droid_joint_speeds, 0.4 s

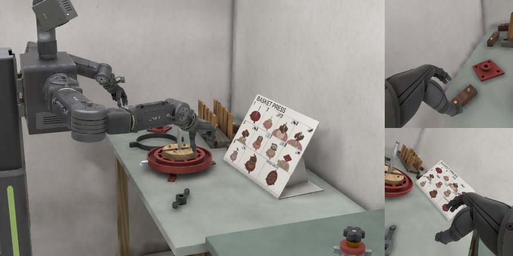R joints 85 89 -89 116 90 -34 3, 491 -329 230, 20 19 -96, 89 38 26, 59, tips 12 4 105, 20 75 105, 6 75 106, -9 34 55, -18 33 50. L joints 80 100 -99 113 44 -56 98, 414 537 135, 21 -12 -97, -48 -88 0, 58, tips 13 -4 104, 20 -74 105, 5 -75 106, -8 -34 55, -18 -33 50. Torso joints 697. Base. Camera -108 -1978 847, 31 90 -31, 95 -32 1

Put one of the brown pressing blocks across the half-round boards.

[0.00, 0.00, 0.00, 0.00, 0.00, 0.00, 0.00, 0.27, 0.000, 0.000, 0.000, 0.000, 0.000, 0.000, 0.000, 0.000, 0.000, 0.000, 0.000, 0.000, 0.000, 0.000, 0.000, -0.15, -0.15, -0.19, -0.18, -0.31, 0.14, 0.55, 0.27, 0.000, 0.000, 0.000, 0.000, 0.000, 0.000, 0.000, 0.000, 0.000, 0.000, 0.000, 0.000, 0.000, 0.000, 0.000, 0.000, 0.000, 0.000, 0.000]
